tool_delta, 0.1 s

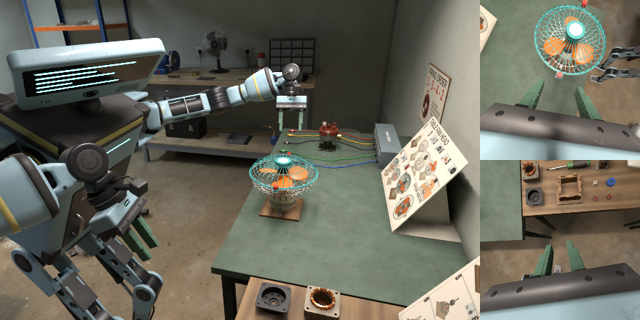R -201 427 507, 42 90 -5, -13 1 -99, 27. L 174 419 1149, -8 86 -50, -99 0 17, 60. Base. Camera 1467, -2 43 90, 100 4 0

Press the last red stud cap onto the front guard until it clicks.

L506501464500500500500 B500500500
